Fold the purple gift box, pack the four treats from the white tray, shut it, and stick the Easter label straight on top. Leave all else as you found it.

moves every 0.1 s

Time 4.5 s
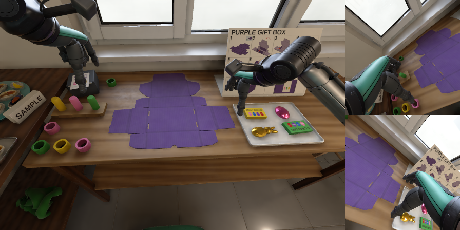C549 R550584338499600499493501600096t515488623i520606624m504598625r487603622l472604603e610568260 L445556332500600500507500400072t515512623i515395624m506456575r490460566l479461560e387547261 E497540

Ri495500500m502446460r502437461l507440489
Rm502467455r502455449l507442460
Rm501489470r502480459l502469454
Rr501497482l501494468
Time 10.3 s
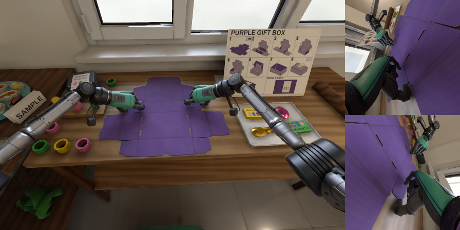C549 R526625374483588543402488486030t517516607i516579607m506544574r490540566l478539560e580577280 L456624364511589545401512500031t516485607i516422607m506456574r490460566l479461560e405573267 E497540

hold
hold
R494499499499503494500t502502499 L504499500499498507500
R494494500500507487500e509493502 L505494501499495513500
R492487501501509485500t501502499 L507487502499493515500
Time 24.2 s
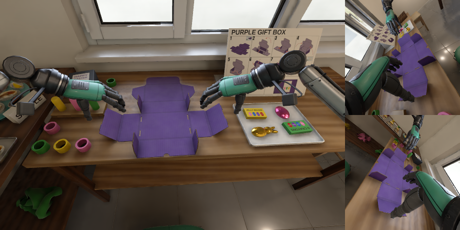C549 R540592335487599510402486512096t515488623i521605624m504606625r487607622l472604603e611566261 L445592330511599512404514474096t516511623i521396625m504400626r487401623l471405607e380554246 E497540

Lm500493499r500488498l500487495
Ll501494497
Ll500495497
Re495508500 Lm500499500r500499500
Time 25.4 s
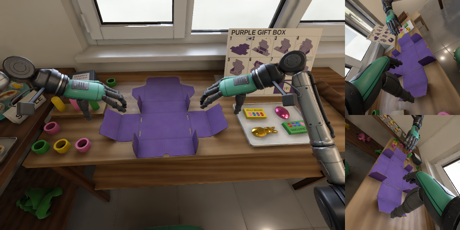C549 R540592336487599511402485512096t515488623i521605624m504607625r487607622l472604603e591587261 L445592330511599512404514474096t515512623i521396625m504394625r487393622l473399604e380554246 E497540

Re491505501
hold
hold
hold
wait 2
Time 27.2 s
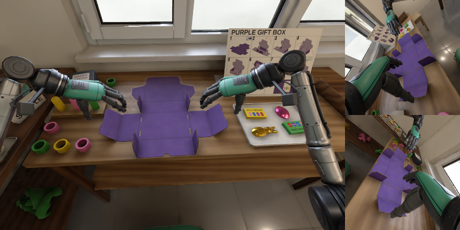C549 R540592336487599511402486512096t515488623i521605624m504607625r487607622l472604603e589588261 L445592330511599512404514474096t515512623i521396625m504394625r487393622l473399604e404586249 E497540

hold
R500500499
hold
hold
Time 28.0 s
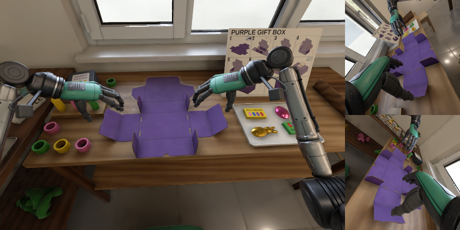C549 R531591338489599508402488514091t515494624i521599625m504603625r487603622l472601604e586587265 L443592330517598512409520463090t515504624i521401626m504398625r487397622l473405607e405588246 E497540

R445502509496503497500t500508501m500488500 L483506501497484489500t500492500m500513500r500511500l499505502
R444509506497503497500t500505500i500496500m500495500r500496499l501497501 L483506501497484489500t500495500i500503499m500506500r500511500l499502501
R446516504497503497500t499504500i500497500m500496500r500496500l501498501 L483507501497484489500t500497500i500504500m500505500r500504500e507511482
R452526502497503497500i500497500m500497500l500498501 L483506501497484489500t500492500m500501500r500504500
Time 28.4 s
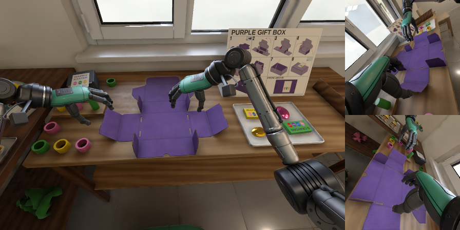C549 R509596340495600503402494518077t515501625i521593626m504593625r487594622l472595607e575587273 L437595330530595513424532444073t515496624i521409625m504408625r487409622l472409609e406592239 E497540

R460534502497503498500t500503500i501500500m500498500l500498501 L483507500497485489500t500499500i500503500m500502500
R475541501497503498500t501512500i500495500m500497500 L483506500497485489500m500502500l500499500
R488542501497503498500t500501500i500501500m500499500 L484507501497484489500
R497538500497502498500t500497500i500499500 L484507501497484490500t500501500
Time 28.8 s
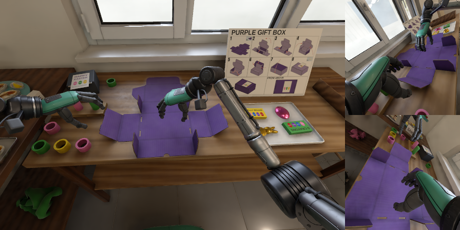C549 R500612340498600498403499523069t515507625i521592626m504591625r487593622l472593608e568589272 L430598331541589517444540427070t515496624i521411625m504410625r487410622l472409609e410595232 E497540

R500531500498501499500m500501500 L485508501497484490500
R500525500 L485509501497484489500
R500521500t500499500 L486511501497484489500
R500518500e496505494 L488512502497484489500
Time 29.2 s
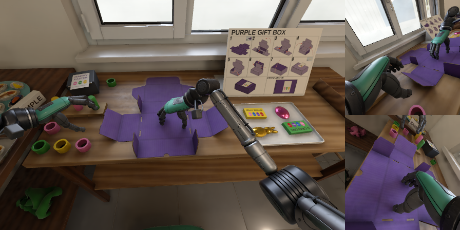C549 R500621340498600497403499523074t515502625i521591626m504591625r487592622l472593608e567591270 L425601332550583524468543416070t515496624i521411625m504411625r487410622l472410609e414599227 E497540

R501515499 L491514502497485489500
R502514499i500501500m500501501 L494515503497485489500
Rt500506501i500498500m500500501 L497517505497484490500
Rt501510501i500496500m500498501 L500518506497484490500
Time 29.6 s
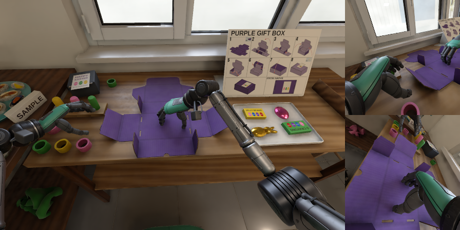C549 R500622341499600498403499523074t515501625i521591626m504590624r487592622l472593608e566592270 L423607333556576532494543410070t515496624i521411625m504411625r487410622l472410609e421602223 E497540

Rt500511501 L503517505497484489500e520507487
L505517504497484489500e514504483
L507515504497484490500e509502482
Rt500510500 L508513504497486491500e506501483
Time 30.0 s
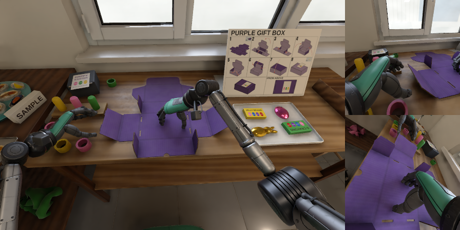C549 R500622341499600498403499523073t515501625i521590626m504590625r487592622l472593608e566591270 L425613335559569542520538410070t515496624i521411625m504411625r487410622l472410609e428604216 E497540

Rt500509500 L509510503498489492500e503500486
Ri500498500m500499501 L509508503499493495500e499499490
Rt500508501 L511506503e498499494
Rt500506501i500499500m500500501 L526505504e500499495
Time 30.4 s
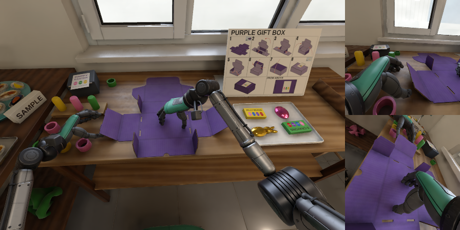C549 R500621341499600498403499523073t515501624i521589625m504590624r487592622l472593608e566592270 L429616336559565547530536412070t515496624i521411625m504411625r487410622l472410609e428603212 E497540

Rt500505501 L540504504e503500494
Rt500504500i500501500 L538501503503500502500e502499492
L526498503507499503500e498498491
Rt500503500m500501501 L518496503509498504500e499498491
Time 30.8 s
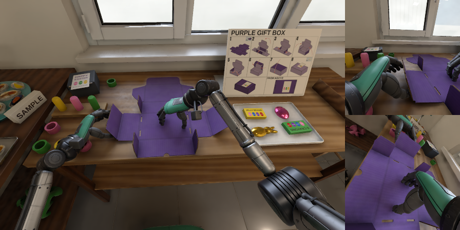C549 R500622341498600498403499523074t515501624i521589625m504590624r487592622l472593608e566592270 L441616337557564551530542414070t509496624i521411625m504411625r487410622l472410609e428603209 E497540

R502514499 L518496503508499503500e505501495
L522492506500503500500t509500501
L526490508491507495500t515499502i500500501e502503518
Rt501504501 L527491509486509494500t519499502e493501525
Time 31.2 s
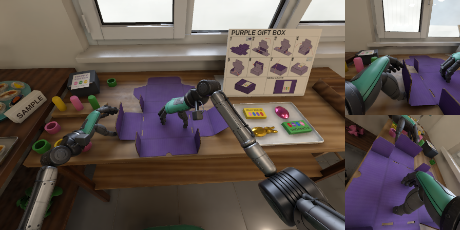C549 R501622341498600498403498523073t513498624i520586625m504588625r487592622l472593608e567592270 L448612338559566546524539411071t498497622i521410626m504411625r487410622l472410609e428603210 E497540

L527495509484509494500t523498503e493500527
L528498509484508493500t523498503i501500500e499501528
L530499509485508493500t518494503i500502500m500502500
R500514498i501507500 L531501508486508493500t515488503i500505500m500503500
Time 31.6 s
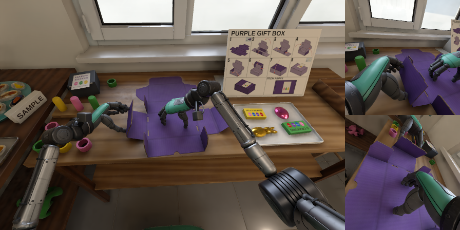C549 R501622342497600499403498523074t513497624i520584625m504588625r487592622l472593608e567592270 L456610340568570523514519403072t501498622i521410626m504412625r487410622l472410609e424603222 E497540

L531503508487508493500t514483502i500507500m500504500
L531504507489506494500
L529506505493503496500t514486502i500504500m500501500
L521508502495501497500t514489502i500499500m499500501
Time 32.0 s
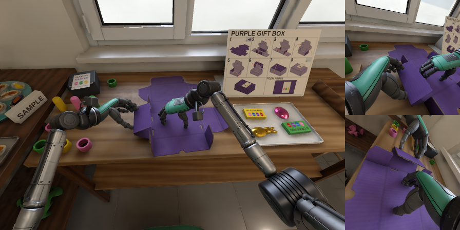C549 R501622342498600499403498523075t513496624i520585625m504588625r487592622l472593608e567592270 L464607341572568509506507400066t502496623i521417626m505412624r487410622l472410609e424602232 E497540

R500512498 L509510501498499498500t514492502
R500502499 L488510498501499502500t513495502i500497500m499500501
R500490499 L468506495505498507500t513496502
R503474501500499503500 L454494493507499511500t508499501i500498500
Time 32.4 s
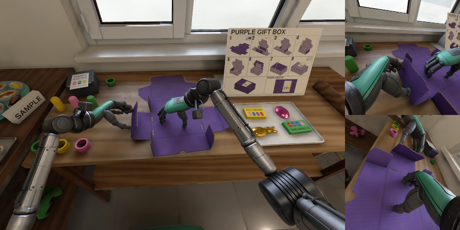C549 R500619340498600497403499523073t515502625i521591625m504591625r487592622l472593608e566591269 L456609338568572513507511401063t514491625i521414626m504412625r487410622l472410609e421601227 E497540

R506458502503498508500t500501500i500501500 L452481491507501513500t502505500i500495499m500498500r500499500
R509451502504497511500 L467469492504505513500t501510500i500491500m500493500r500494500l500494498
R510452503503496511500 L484465495501507511500t500514500i500488500m500488500r500489500l500492497
R507469504 L496475498500505506500t500511500i500490500l500492497
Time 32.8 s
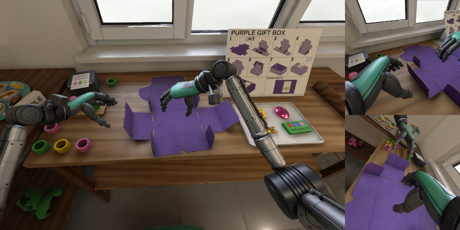C549 R503600342484599501403484518073t515503625i521591625m504591625r487592622l472593608e569589271 L444598336556582513498517401085t515503625i521403626m504403625r487402622l472404607e410597228 E497540

R503488502 L499490500l500494497
R500500500500500500500
hold
hold
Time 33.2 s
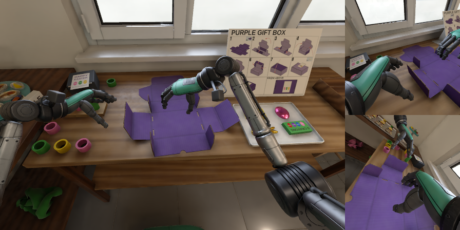C549 R504599342484599502403484518073t515503625i521591625m504591625r487592622l472593608e570589272 L444597336556582512497517401092t515507625i521400625m504400625r487400622l473402606e409596229 E497540

R513485501501499505500 L499479498500504504500l499497499e494495512
R527471503502498509500 L500459498500507508500
R541470503503497511500 L513452500501509511500
R548481502503497511500 L530463502500509511500
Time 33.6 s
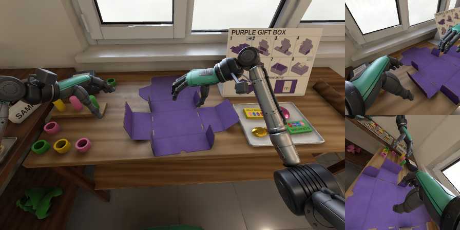C549 R515590343472596504405472515073t515503625i521591625m504591625r487592622l472593608e574588272 L447582335547588508486516402092t515507625i521400625m504400625r487399622l472400604e405591237 E497540

R552490502504496511500 L545477504500509510500
R553493502504496511500 L552490507500509510500
R552501501503497511500e514501490 L555502507500509510500
R549510501503497511500 L554509507501509510500
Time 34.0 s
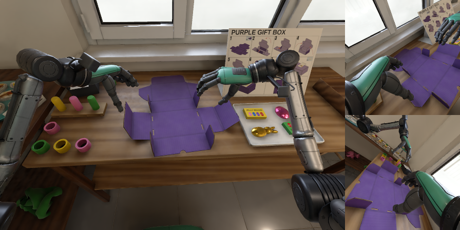C549 R535588344457590507411456509073t515503625i521591625m504591625r487592622l472593608e582588267 L467580338534594502472513405092t515507625i521400625m504400625r487399622l472400604e408587252 E497540

R543522501503497511500 L552518505501509510500
R537530501503497511500 L549525504501509510500
R525536499503497511500 L546531503500509510500
R512536498503497510500 L542534503500509510500
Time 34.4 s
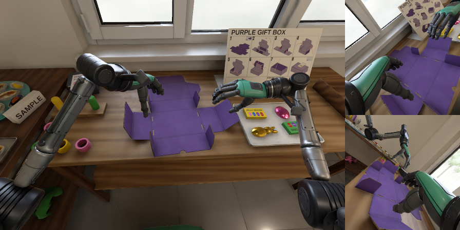C549 R548600344442581509419442503073t515503625i521591625m504591625r487592622l472593608e584589264 L486590340520598499458508409092t515507625i521400625m504400625r487399622l472400604e417587261 E497540

R499533498502497506500 L535540502501509510500
R493527499501499503500 L527544501501509509500
R493516500 L517545500501508509500
L508541500501508509500
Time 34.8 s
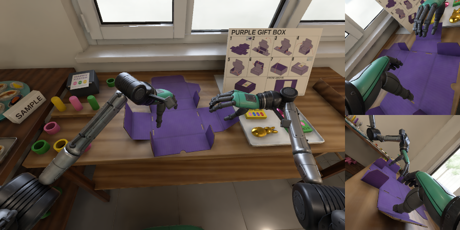C549 R546609344438578509422438501073t515503625i521591625m504591625r487592622l472593608e582591262 L495608340506600498447502415092t515507625i521400625m504400625r487399622l472400604e424588263 E497540

R499501500 L503535500501505506500
L501529500
R500500499 L500524499
R498500499 L499521499
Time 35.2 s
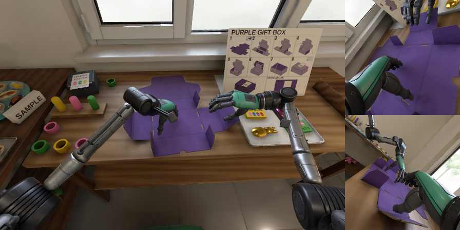C549 R546609344439578509421438501073t515503625i521591625m504591625r487592622l472593608e582591262 L495619340503600498444500417092t515507625i521400625m504400625r487399622l472400604e425590261 E497540

R487506499 L499520500
R476512498 L500518500
R472514498 L499517499m500498501
R475509500 Lm500497501
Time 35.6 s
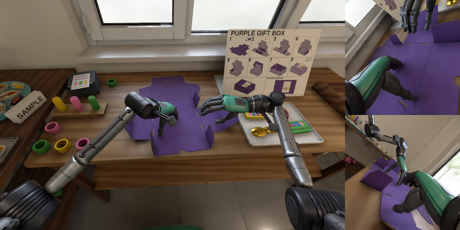C549 R537613344439578510421438500073t515503625i521591625m504591625r487592622l472593608e578593262 L496622342504600501444503417092t514508624i521400625m504402624r487399622l472400604e425591261 E497540

R480498501 L498517498t501498500m500496501
R485486501 Lm500495502
R484475501 Lt501497500m500494502
R480471501 Lt502496501m500494502
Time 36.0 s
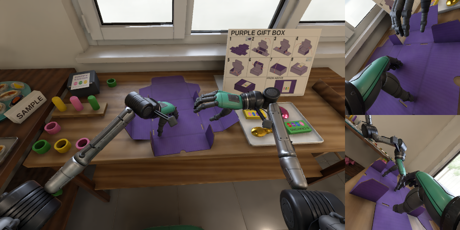C549 R530607343439578510421438501073t515503625i521591625m504591625r487592622l472593608e576595261 L496621342503600501444503417093t514509623i521400625m504402624r487399622l472400604e425591260 E497540

R475470500 Lm500493502
R476475500 L498517499t502495501
R498491502 Lt502495501m500492502
R526507504
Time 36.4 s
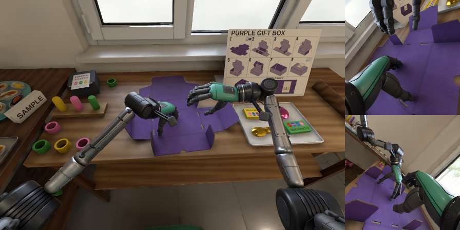C549 R526599343439579510421439500073t515503625i521591625m504591625r487592622l472593608e574595262 L496621342504600501444503417093t515508624i521400625m504402625r487399622l472400604e425591260 E497540

R545508506 Lt502495502m500492501
R546496506 Lt502495502m500491501
R537476506 Lt502494502
R524464502500499499500t500501500i500497500m500497500r500498500l500498501 Lm500490501
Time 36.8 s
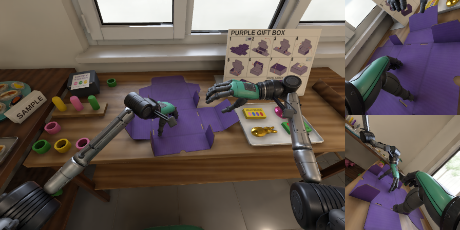C549 R542595344439578510421438500073t515503625i521591625m504591625r487592622l472593608e581591264 L496621342504600502444503417092t514508624i521400625m504402626r487399622l472400604e425591260 E497540

R511467489501499496500t500507500i500492500m500492500r500493500l500492502 Lt503494501m500489500
R501480476502500492500t500510500i500488500m500488500r500489500l500488501
R494489466503500490500t500510500i500488500m500488500r500489500l500488500 Lt503494501m500488500
R490493464504499490500t500510500i500488500m500488500r500488500l500490500 Lt503493502
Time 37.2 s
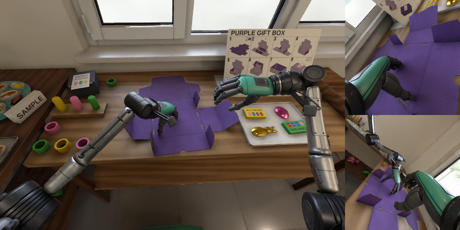C549 R543586333448584513415447498051t515512625i521578625m504578626r487581622l472580609e585592259 L495621342503600501444503417092t515508624i521400625m504401625r487399622l472400604e425591260 E497540

R486498464504499491500t500509500i500488500m500488500r500488500l500490500 Lm500488500
R482503466503499491500t500509500i500495500m500495500r500493500l500494500
R478509469503499491500t500505500i500498500r500494499l500495500e498510474 Lm500487500
R475514473503499490500t501509498i500494499m500496499e496509476
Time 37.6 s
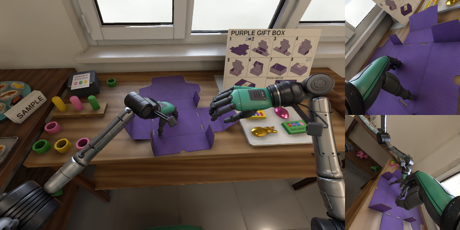C549 R536588319459589518409459494034t515522625i521571625m504571626r487571622l472572609e587596248 L495621342503600501444503417093t515507624i521400625m504398626r487399622l472400604e425591260 E497540

R474521478503500490500t500501500i500497500m500498500r500497500
R474525483503499491500t500505499i500497499m500498499 Lt502495501i500501500m500493500
R478527490503499491500t501517496i500493498m500496499 Lt501492502i500504501m500501500
R482527495503499491500t500502500i500499500m500499500 Lt500486502i500507501m500505500
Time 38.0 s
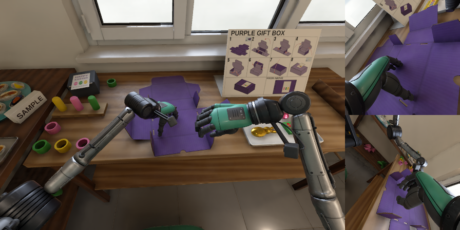C549 R526597312472593523404473492017t516533622i521564624m504567624r487569622l472571609e586599239 L496621342503600501444502417094t515508624i521402626m504395625r487399622l472400604e425591260 E497540

R487525500504500490500t501508498i500496499m500497499 Lt501480503i500509502m500507501
R490520502504500491500t499491502i500505501m500502501 Lt501481503
R494512503502500494500i500504501 Lt501483503i500504501
Lt501486502i500502500m500506501
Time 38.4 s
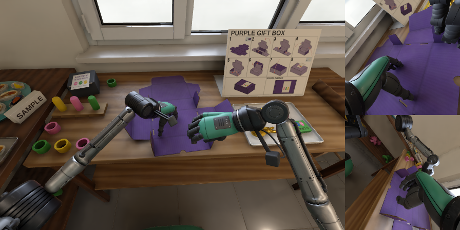C549 R523604312482595527402483491025t515527624i521567625m504568625r487569622l472571609e586599238 L496621342503600500444502417092t514507624i521405627m504396624r487399622l472400604e425591261 E497540

hold
Lm500505501
Lt501488502i500501500
Lt501490502i500499500
Lt501493502m500504502
R500501503 Lt501495501i500498499m500504501
R500502504 Li500498499m500503501
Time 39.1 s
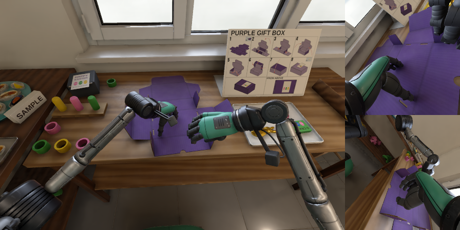C549 R523604312481595526402483491027t515526624i521568625m504568625r487569622l472571609e586599238 L496622342503600500444502417093t514508624i521404626m504396624r487399622l472400604e425591261 E497540

Li500498500
Lt501495501i500498500
Lt501495501
Li500499500
R502495504499500502500t500495500i500505500m500505500r500504500l500504500 L497515498t501496501
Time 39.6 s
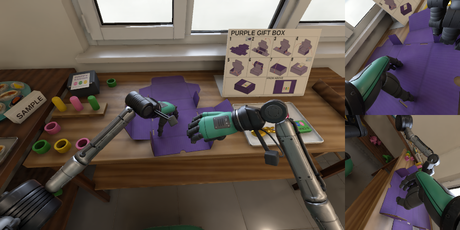C549 R523604312481595526402483491027t515526624i521568625m504568625r487569622l472571609e586599238 L496622342503600500444502417095t514509623i521402626m504396624r487399622l472400604e425591261 E497540

R508481510497500507500t500490500i500510500m500510500r500510500l500510500 L497511498
R516471519495501512500t500485500i500515500m500515500r500515500l500515500e496499518 L495509498t501497501
R526472530494501515500t500482500i500517500m500517500r500517500l500516499 L490509497498501500500i500499500
R532481537494501515500t500485500i500514500m500514500r500514500l500513498 L485509496498503500500
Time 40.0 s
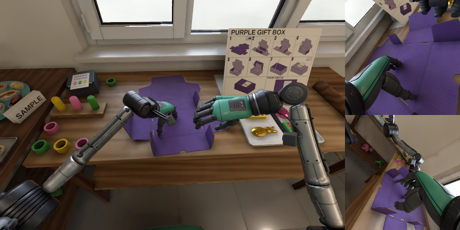C549 R530594320466592520406466493061t515509624i521585626m504585626r487586622l472588609e584598244 L494621341503600499443501418094t517506625i521400626m504395624r487399622l472400604e424591260 E497540

R537493542494501514500 L481509496498503501500t499498501i500501500m500505501
R538502544494501514500 L479509496499503501500t498496501i500502500
R538506545494501514500 L479509497499503500500t497494501i500503500m499506501
R535507541495502514500 L480509497499503500500t497491501i500504501m499507502
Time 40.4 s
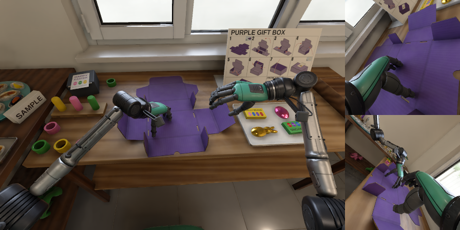C549 R544593337448584513415447498073t515502624i521591625m504591625r487591622l472593608e585593257 L488621340503600499440501420088t520502626i521403626m504397624r487399622l472400604e419590258 E497540

R529506534495502512500 L480510497499503500500t495492501i500504501m499506501
R520505523496501509500 L481511497t494496500i500501500m500504501
R509502512 L486515498t493501500i500499500
L492517499500501500500t493504499i500497499m500501500
